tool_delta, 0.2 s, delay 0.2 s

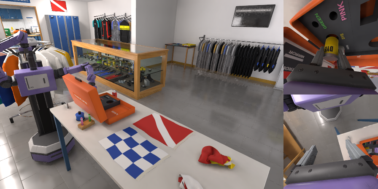R -994 335 1405, 0 100 0, 79 0 61, 94. L -466 680 1383, 9 82 -56, 99 0 17, 43. Base. Camera 776, 1 41 91, 100 -2 0

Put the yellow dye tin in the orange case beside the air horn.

R500500500 L501499503500500500490
